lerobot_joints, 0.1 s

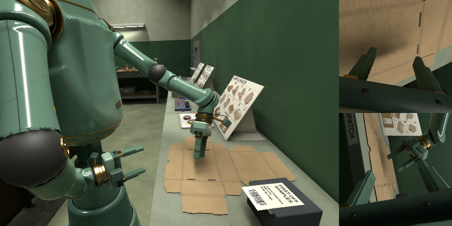R joints 29 39 -124 97 -62 -98 71, 234 -116 71, 83 56 1, 0 -1 100, 75. L joints 54 0 -74 51 98 -80 41, 445 -59 52, -17 -38 -91, -37 -83 42, 65. Torso joints 481. Base. Camera 357 -667 419, -3 95 -31, 100 2 -3
{"right_j1.pos": 29.4, "right_j2.pos": 39.1, "right_j3.pos": -124.1, "right_j4.pos": 96.6, "right_j5.pos": -62.5, "right_j6.pos": -98.2, "right_j7.pos": 70.8, "right_grip.pos": 68, "left_j1.pos": 53.7, "left_j2.pos": 0.3, "left_j3.pos": -73.6, "left_j4.pos": 50.5, "left_j5.pos": 97.6, "left_j6.pos": -80.1, "left_j7.pos": 40.5, "left_grip.pos": 59, "t1.pos": 481.0, "forward.pos": 0.0, "left.pos": 0.0, "turn_left.pos": 0.0}

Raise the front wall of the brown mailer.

{"right_j1.pos": 25.0, "right_j2.pos": 34.0, "right_j3.pos": -121.7, "right_j4.pos": 83.5, "right_j5.pos": -62.8, "right_j6.pos": -98.5, "right_j7.pos": 77.7, "right_grip.pos": 57, "left_j1.pos": 52.2, "left_j2.pos": -1.8, "left_j3.pos": -73.5, "left_j4.pos": 45.3, "left_j5.pos": 96.3, "left_j6.pos": -77.3, "left_j7.pos": 36.0, "left_grip.pos": 48, "t1.pos": 481.2, "forward.pos": 0.2, "left.pos": 0.2, "turn_left.pos": 0.0}
